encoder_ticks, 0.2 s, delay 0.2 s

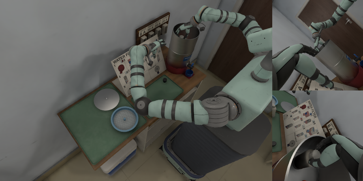R joints 67 63 -47 104 100 -80 40, 521 -173 1120, 0 0 -100, 80 60 0, 25, tips 13 20 104, 17 57 105, 3 58 105. L joints 59 47 -36 87 143 -69 -35, 509 60 1154, 2 -57 -82, -3 82 -57, 81, tips 13 11 103, 18 -89 104, 4 -89 105. Torso joints 323. Base. Camera 31 680 1870, 41 -37 -83, -67 -75 0
2811,2763,1512,3237,3190,1141,2506,25,13,20,104,17,57,105,3,58,105,2725,2577,1636,3032,3671,1259,1646,81,13,11,103,18,-89,104,4,-89,105,323,0,0,2048

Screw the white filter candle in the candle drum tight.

2908,2739,1390,3302,3064,936,3127,8,14,34,101,18,50,103,4,51,103,2721,2575,1636,3030,3670,1259,1642,81,13,11,103,18,-89,104,3,-89,106,325,0,0,2048
